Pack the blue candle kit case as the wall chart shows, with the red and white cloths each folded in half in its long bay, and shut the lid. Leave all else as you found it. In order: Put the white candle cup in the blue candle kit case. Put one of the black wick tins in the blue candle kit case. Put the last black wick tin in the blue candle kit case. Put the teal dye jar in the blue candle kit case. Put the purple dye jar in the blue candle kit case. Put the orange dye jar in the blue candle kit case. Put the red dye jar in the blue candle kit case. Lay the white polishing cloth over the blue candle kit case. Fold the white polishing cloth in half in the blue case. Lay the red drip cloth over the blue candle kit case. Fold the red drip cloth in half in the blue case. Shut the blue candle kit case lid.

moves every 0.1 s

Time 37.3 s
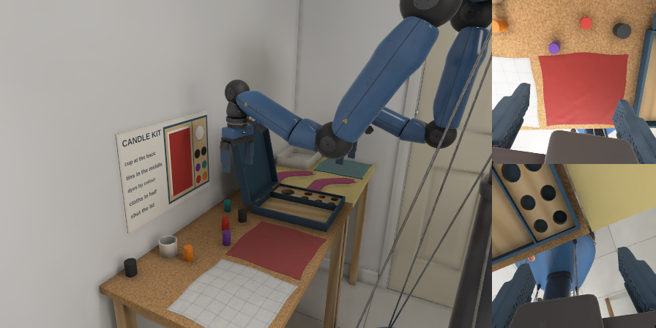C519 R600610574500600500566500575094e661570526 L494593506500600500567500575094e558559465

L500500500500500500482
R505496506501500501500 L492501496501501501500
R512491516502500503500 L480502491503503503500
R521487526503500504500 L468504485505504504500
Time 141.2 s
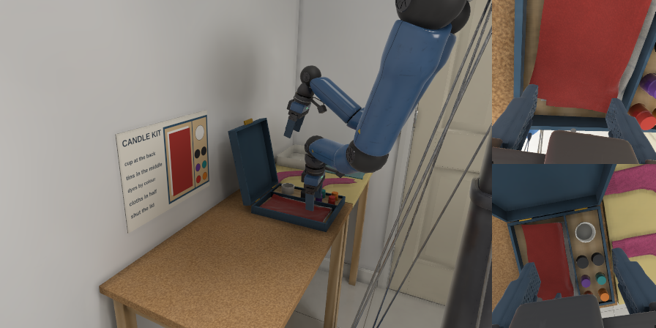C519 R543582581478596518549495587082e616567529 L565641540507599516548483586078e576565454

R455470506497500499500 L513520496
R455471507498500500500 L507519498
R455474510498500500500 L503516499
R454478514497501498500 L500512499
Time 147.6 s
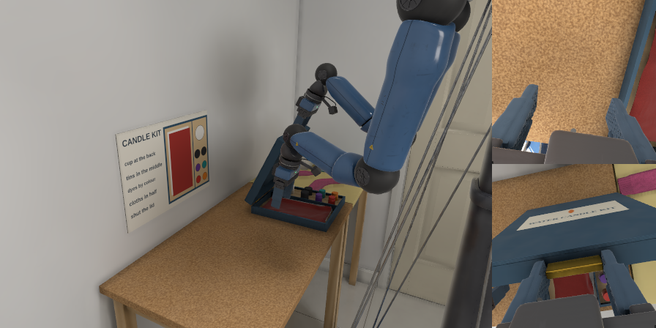C519 R550579566464591520549500587060e625570521 L530625510485598508549500587078e575570434

R532521480
R531522481
R530525481
R528526482
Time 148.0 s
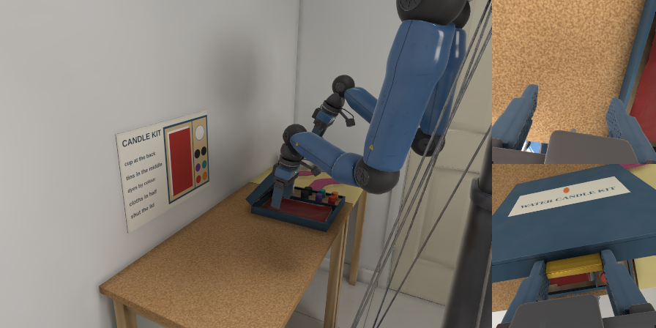C519 R564589559465591520549500587060e643572510 L530625510485598508549500587078e575570434

R527528482
R525530483
R524532484
R522533485
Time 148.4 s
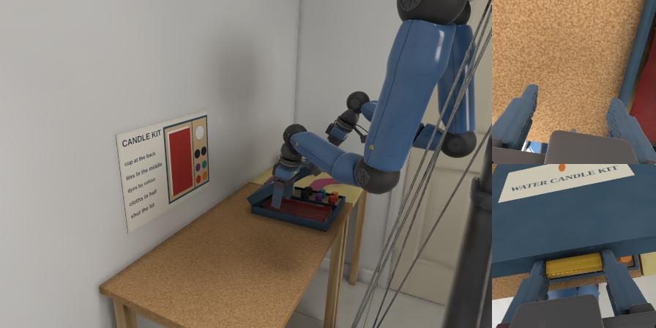C519 R576602552464591520549500587060e659569499 L530625510485598508549500587078e575570434

R520535486499501499500
R519537488499500498500
R517538489498500497500
R514539491498500497500
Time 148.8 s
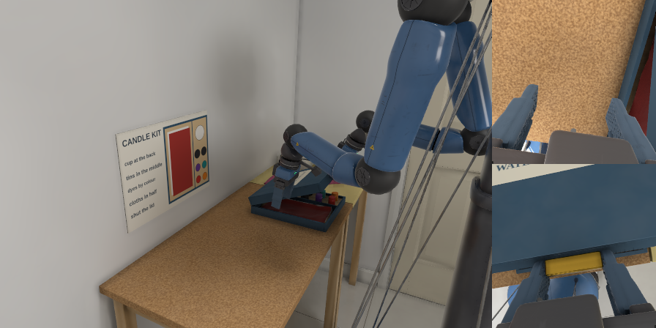C519 R584618547466592519549500587060e669565491 L530625510485598509549500587078e575570434

R512539492498500497500
R510540494
R507541495
R505540496
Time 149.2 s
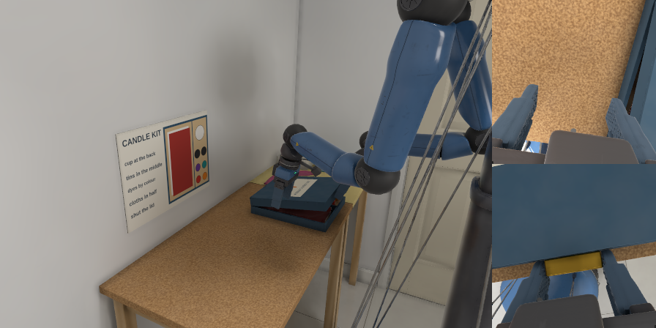C519 R589633544468593518549500587060e672563489 L530625510485598509549500587078e575570434

R503533498
R501524499
R500516500
R499510500
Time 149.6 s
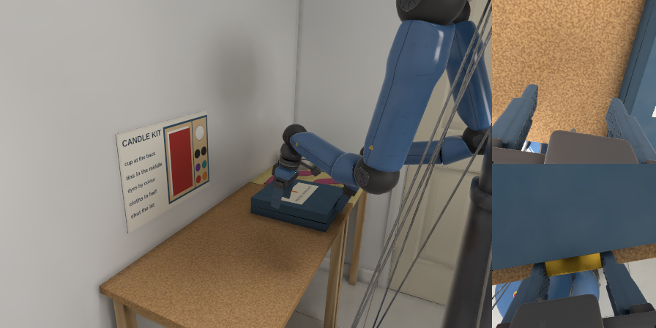C519 R590646544468593518549500587060e671564490 L529625510485598508549500587078e575570434

hold
R499501501
hold
hold
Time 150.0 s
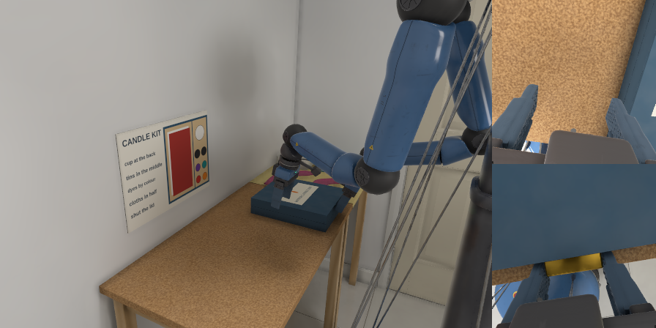C519 R590646544468593518549500587060e670564490 L529625510485598509549500587078e575570434

R499501501500500500522
R499500501
hold
hold
hold
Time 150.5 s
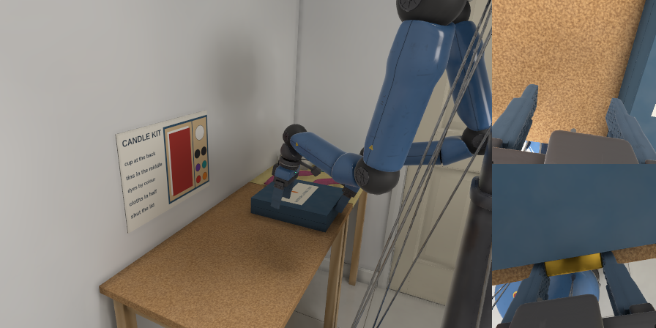C519 R590646544468593518549500587060e671564490 L529625510485598508549500587078e575570434

hold
hold
hold
hold
hold
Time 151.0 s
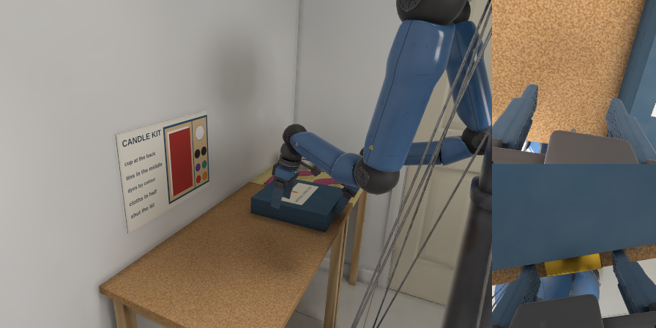C519 R590646544469593518549500587082e670564490 L529625510485598508549500587078e575570434

R499500500500500500500
hold
R500496500
R502489499
R503479498499500499500
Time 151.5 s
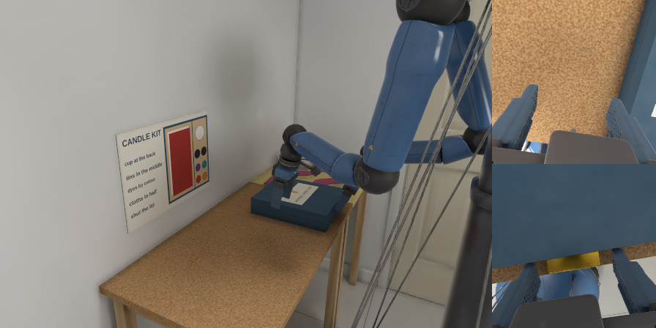C519 R591643543469593517549500587082e671564490 L529625510485598508549500587078e575570434

R504470497498500496500
R504465498497500495500
R502465499497500495500
R500471500497500495500
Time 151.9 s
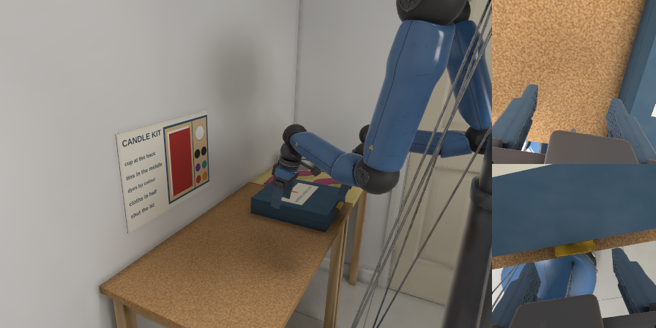C519 R592628543475596514549500587082e672563489 L529625510485598508549500587078e575570434

R499481500498500496500
R499490500
hold
hold
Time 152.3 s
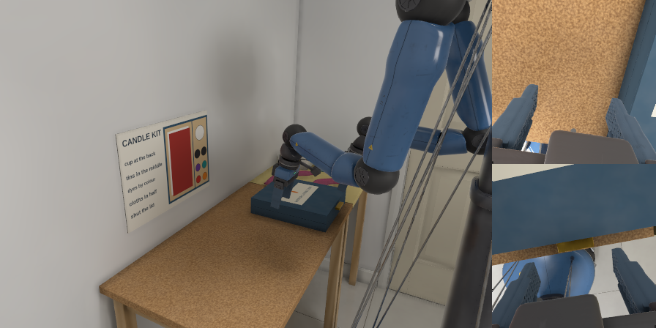C519 R591624543478597513549500587082e671564491 L529625510485598508549500587078e575570434

hold
hold
hold
hold
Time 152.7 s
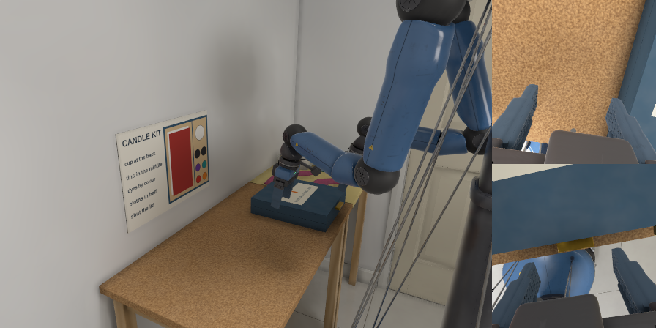C519 R592624543478597513549500587082e671564491 L529625510485598508549500587078e575570434

hold
hold
hold
hold
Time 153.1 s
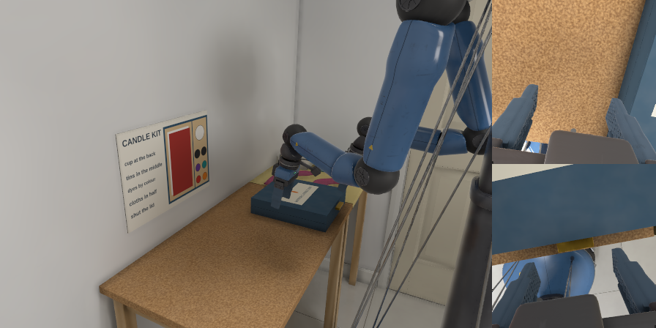C519 R592624543478597513549500587082e671564491 L529625510485598508549500587078e575570434

done
